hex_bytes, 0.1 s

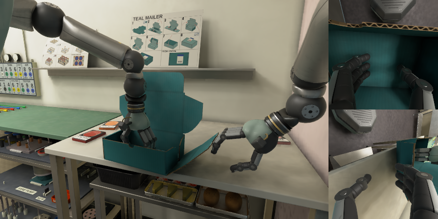R 180 253 516, -64 70 32, -62 -71 32, 56, tips 0 -38 145, 23 36 147, 0 36 147, -23 36 147. L -97 295 653, 0 100 0, -89 0 45, 62, tips 0 41 145, 23 -38 147, 0 -39 147, -23 -38 147. Base. Camera 315, 0 21 98, 100 0 0

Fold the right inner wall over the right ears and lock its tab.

7F48537F78008008008F8800800800800800800800800800800800800800800800800800800810800800800800800800800800800800800800800800800
